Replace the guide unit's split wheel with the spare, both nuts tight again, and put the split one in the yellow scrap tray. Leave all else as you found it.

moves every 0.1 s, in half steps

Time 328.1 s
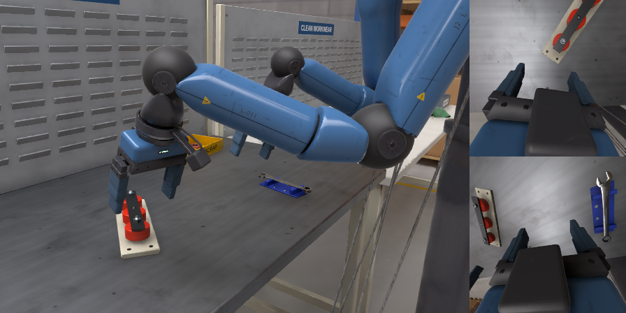C516 R508568482466594503578526557090e596540512 L463566406473593525571501571089e555535395

R416474444470508496500 L526452442496452502500
R416474444472508494500 L528454442496452502500
R416474444473508490500 L528454442498452504500
R416474446475508488500 L526454442500452506500
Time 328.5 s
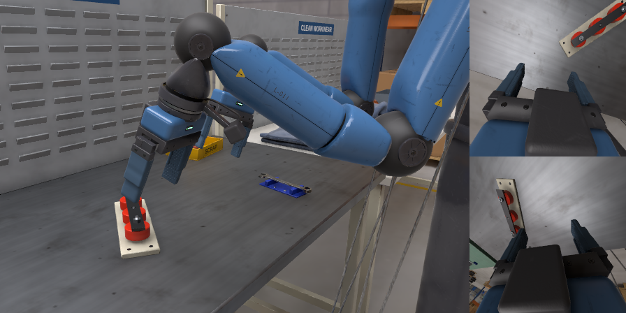C516 R489563470471594484583533545090e574542502 L469555393464593511540504592089e561537394

R416472446477508484500 L528452442501452508500
R418472445479508479500 L528452444501454510500
R420472445480506477500 L528454444503456510500
R420474445484506477500 L526454444503458510500
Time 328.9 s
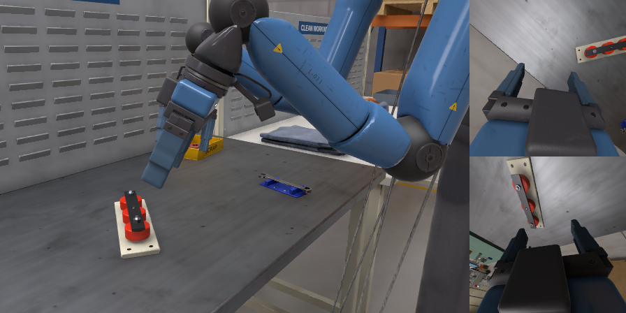C516 R470557457484594470590526535090e549536495 L475545381456590498504504600089e565539393

R420474447486506475500 L524454446503462512500
R424474449488506475500 L523460452503470512500
R431476455494504474500 L521466460503476508500
R450482467498500476500 L518472469502480506500
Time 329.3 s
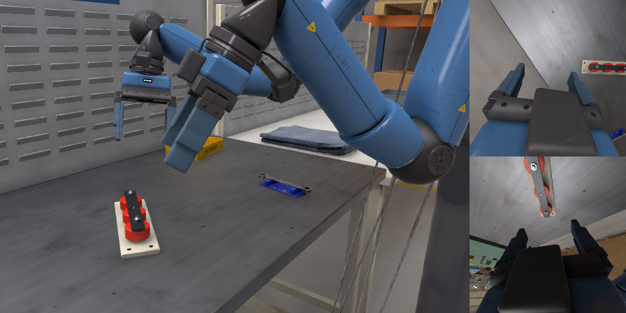C516 R453551446503593463595509530090e525522488 L481536370450586488479501598089e567539391

R469488480503498480500 L512480477502486506500
R487494491503500490500 L507490489
R498498496
R502500500500500500500
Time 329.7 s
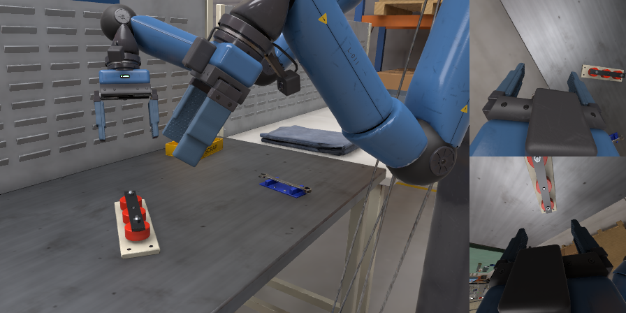C516 R449550443512593465595500530090e517515486 L482533367449585486473499596089e567539390

hold
hold
hold
hold
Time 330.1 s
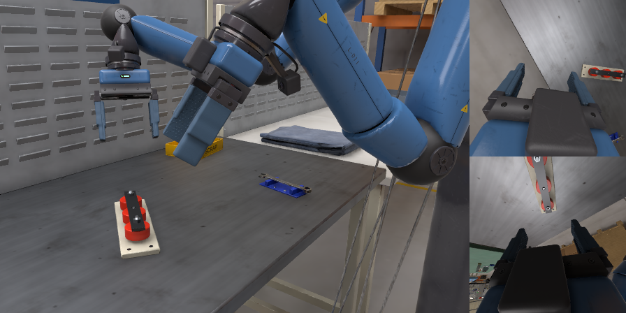C516 R449550443512593465595499531090e517515486 L482533367449585486473500596089e567539390

L498500500
hold
hold
hold
R500504500 L500502500
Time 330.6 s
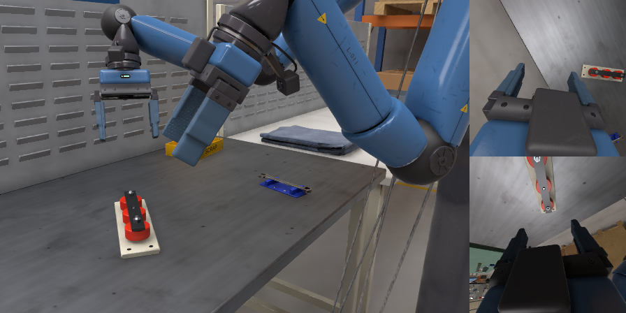C516 R449550443512593465595499531090e517515486 L482533367449585486473500596089e567539390

R500514500e502514500 L500514500e500512500
R500526500e500530500 L500528500e500528500
R500538500e500540500 L500538500e500540500
R500546500e502544502 L500546500e504542502
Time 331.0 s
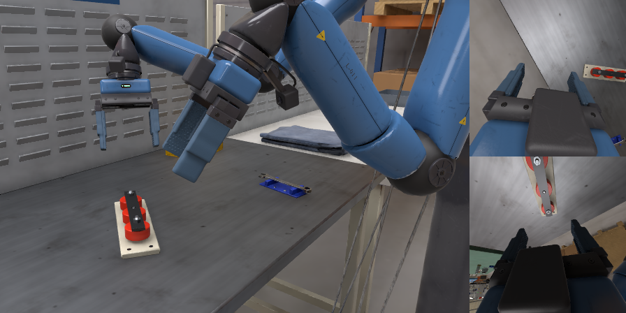C516 R449555443512593465595500531090e517520486 L482539367449585486473500596089e568544390

R500550500e504544502 L500550500e506542502
R500544500e502542502 L500544500e502540502
R502542500e502542500 L500542500e502540500
R502540500e502542500 L502540500e500540500
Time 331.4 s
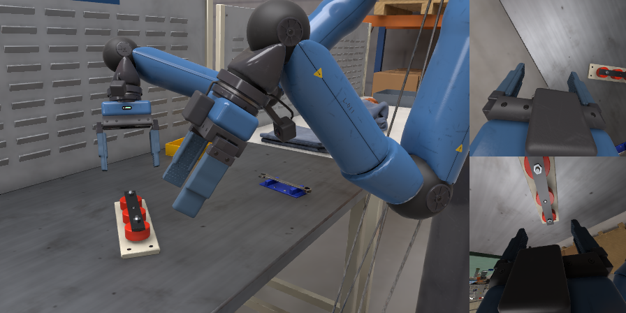C516 R449566443512593465595499530090e517530486 L482550367449585486473500596089e569554391

R500538500e500542500 L502538500e498540500
R500538500e500540500 L500538500e498540500
R500538500e500540500 L500538500e500540500
R500538500e500540500 L500538500e500540500
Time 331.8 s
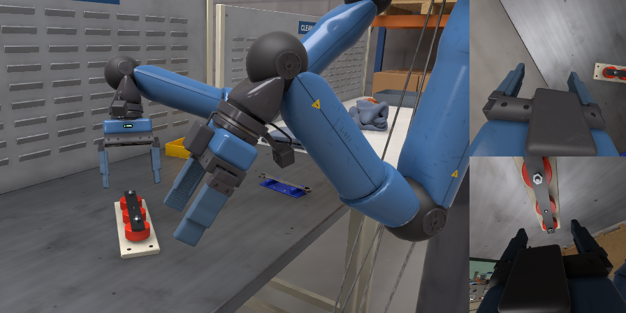C516 R449575443512593465595499531090e517539486 L482559367449585486473500596089e569563391

R500538500e500540500 L500538500e498540500
R500532500e500540500 L500532500e494538498
R500520500e498532500 L500520500e490530499
hold
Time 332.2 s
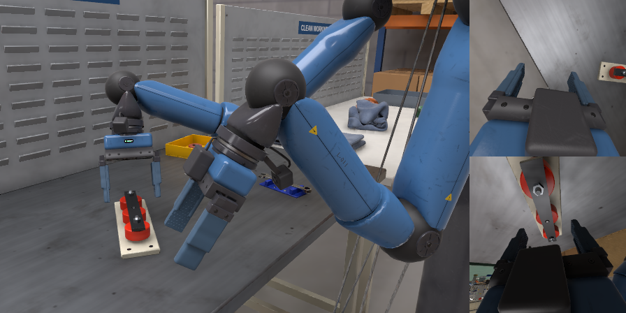C516 R449582443512593465595499531090e517547486 L482565367449585486473500596089e567571390

hold
hold
hold
hold
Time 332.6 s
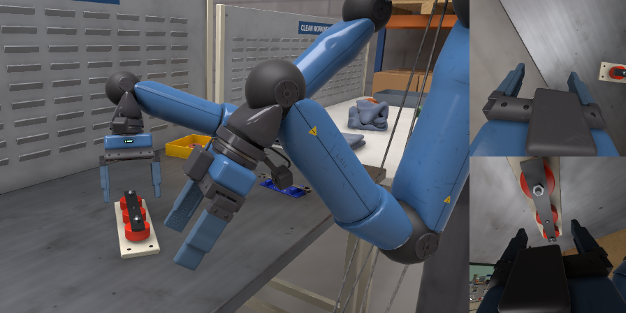C516 R449582443512593465595500531090e517547486 L482565367449585486473500596089e567571390

R502518502
R502536502
R502548502
R500552502498500502500
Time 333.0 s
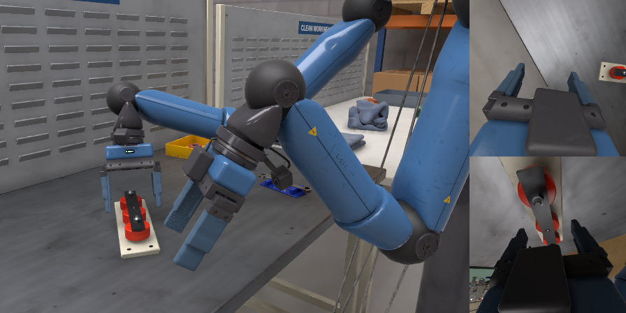C516 R449589443512593465595499531090e518548486 L482565367449585486474500596089e567571390

R500544500
R500530500
R500514500
hold
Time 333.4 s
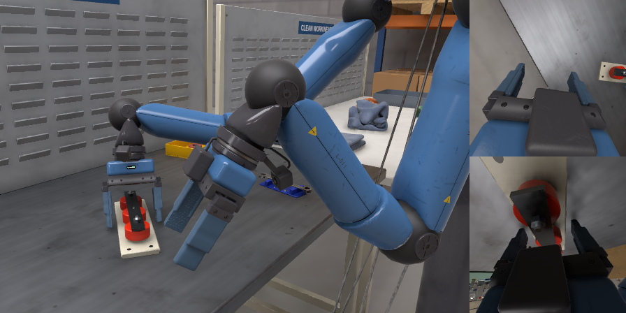C516 R449596443511593464595500531090e519550487 L482565367449585486474500596089e567571390

hold
R502500500500500500460
R502500500500500500460
R500498500500500500460
hold
R500500500
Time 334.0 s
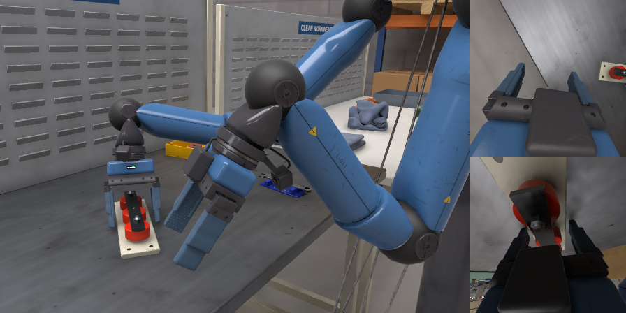C516 R449596443511593464595500531075e519550487 L482565367449585486474500596089e567571390

R500500500500500500460
R502500500500500500490
R502500500500500500490
R502500500500500500490
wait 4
R495500510500502500500
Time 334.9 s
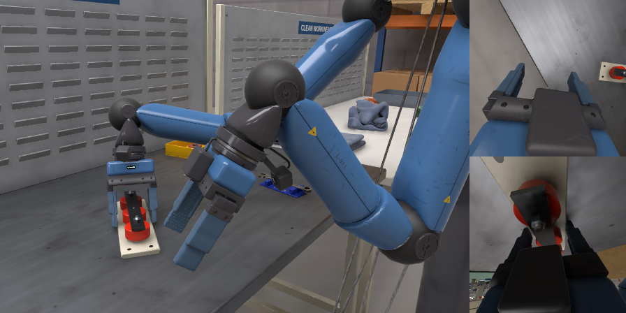C516 R449596443511593464595500531070e519550487 L482566367449585486473500596089e567571390

R487500521500506500500
R476500538500514500500
R469500550502520500500
R464500559502526500500
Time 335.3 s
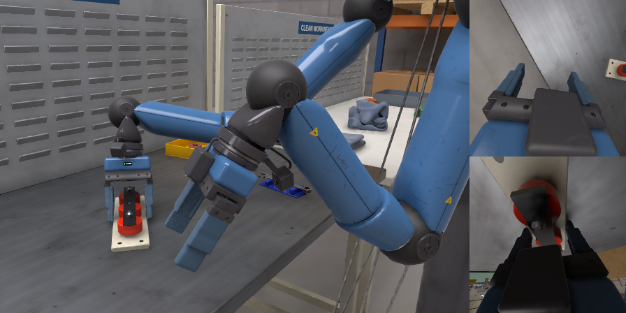C516 R445596451508592463598500521070e518549489 L482566366449585486473499596089e567571390

R462500563502528500500
R462500563502530500500
R460500563502532500500
R460500563502534500500
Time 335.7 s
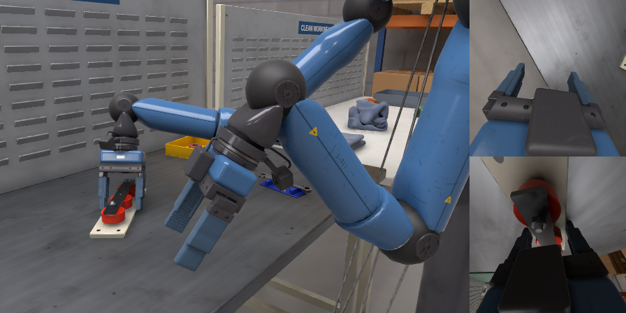C516 R436596463499592462600500499070e516548495 L482565367449585486474500596089e567571390

R460500565502534500500
R460500565502534500500 L500500502
R460500565502536500500
R462500565502536500500
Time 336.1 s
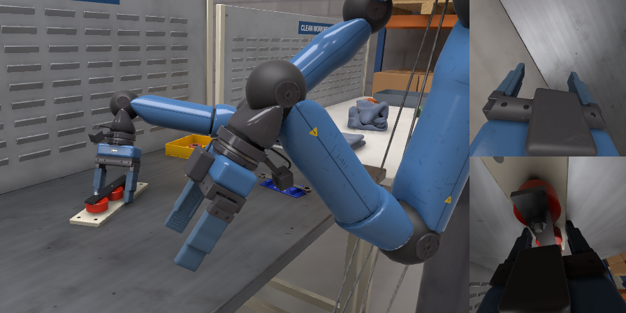C516 R428596476490592463597500474070e514547500 L482566367449585486474500596089e567571390

R462500565502534500500
R462500565502534500500
R460500565502534500500
R460500565502532498500
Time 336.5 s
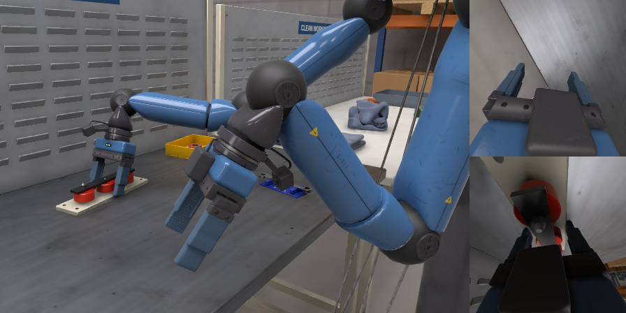C516 R420596488481592467588500452070e511544505 L482566367449585486474500596089e567571390

R462500565502532498500
R464500565500530500500
R464500565500528500500
R466500558500524500500
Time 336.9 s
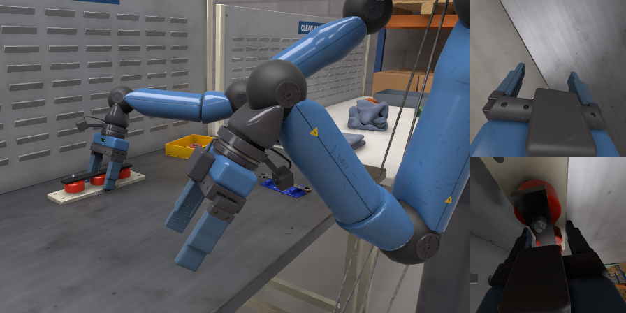C516 R412596501475592471575500434070e507538510 L482566367449585486473500596089e567571390

R471500552500520500500
R479500542502514500500
R484500529502510500500
R491500519
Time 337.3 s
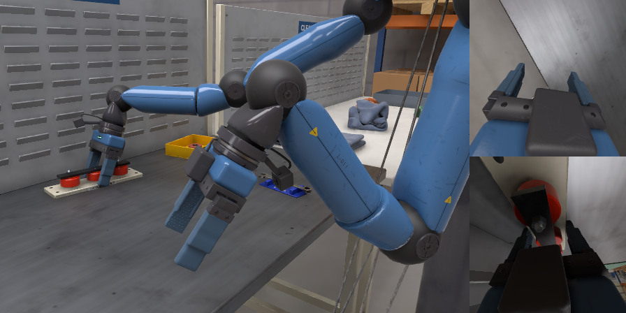C516 R408596507473592474569500428070e503532513 L482566367449585486474500596089e567571390

hold
hold
R498500506500502500512
hold
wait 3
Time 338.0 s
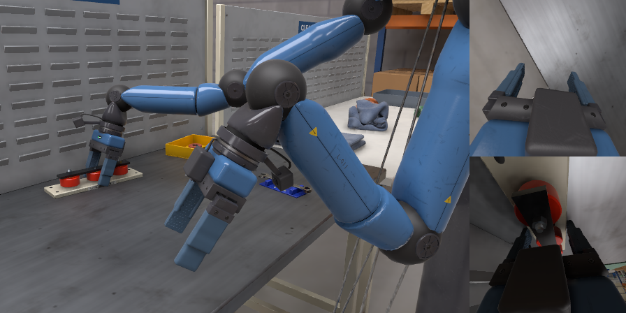C516 R408596508473593474569500428081e503532514 L482566367449585486474500596089e567571390

hold
R498496500
R500482500
R500466500
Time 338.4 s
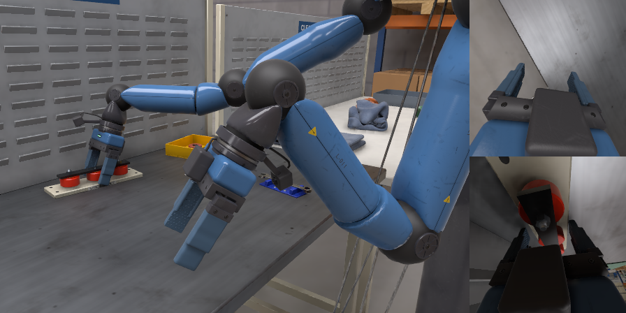C516 R408595509472592474569500427082e503532514 L482566367449585486474500596089e567571390

R502446500502498500500
R506428502506496502500
R520424501515490507500
R536426502521484513500
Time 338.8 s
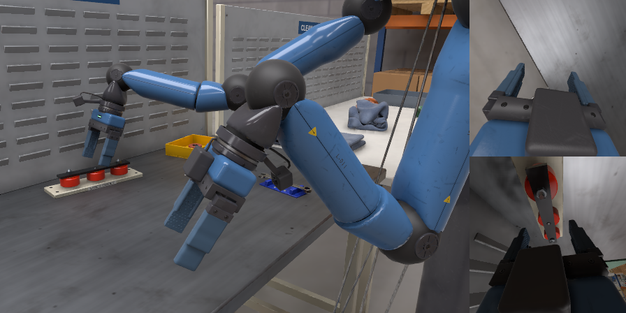C516 R410580509471593478571506430082e506536512 L482566367449585486474500596089e567571390

R550428503527480516500
R558430504533478516500
R560436502531480514500
R558444502529482510500
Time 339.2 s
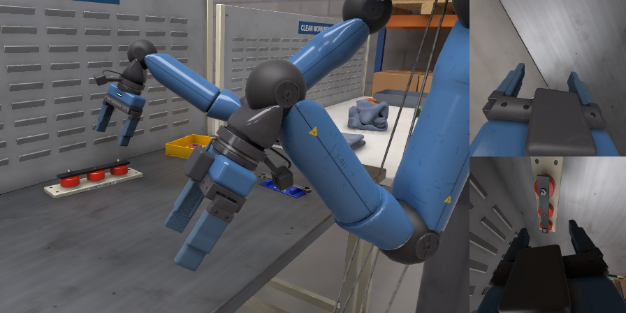C516 R422564509461592494578530445082e515548508 L482566367449585486473500596089e567571390

R546458501522486506500
R530472500512492503500
R516486501506496502500
R506496502
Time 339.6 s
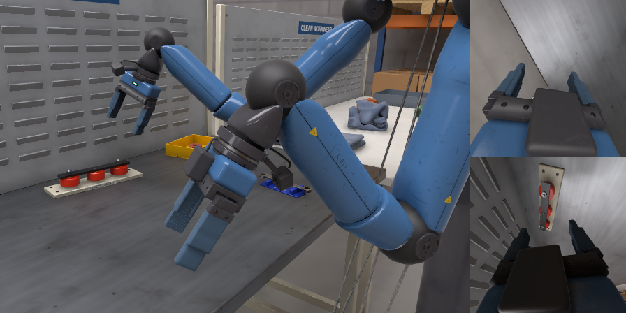C516 R429557510457590501581539455082e519551506 L482566367449585486474500596089e567571390

hold
hold
hold
hold
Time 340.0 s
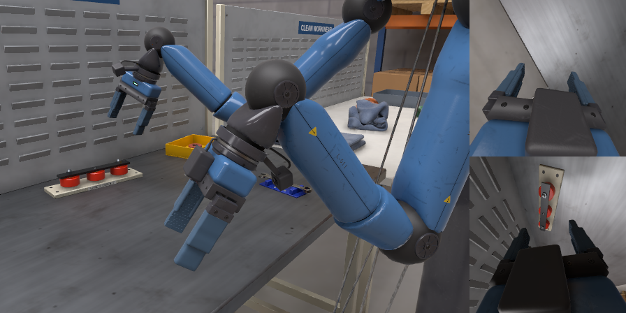C516 R429558510457590501581539455082e519551506 L482566367449585486474500596089e567571390

hold
hold
hold
hold
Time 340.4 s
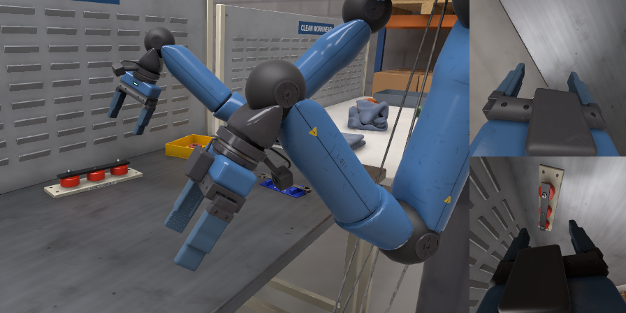C516 R429558510458591501581539455082e519551506 L482566367449585486474500596089e567571390

hold
hold
hold
hold
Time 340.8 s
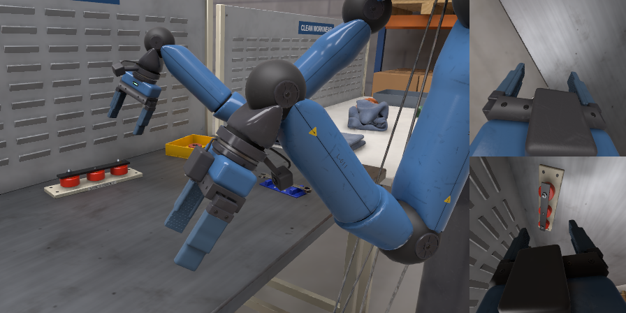C516 R429558510458591501581539455082e519551506 L482566367449585486474500596089e567571390

done
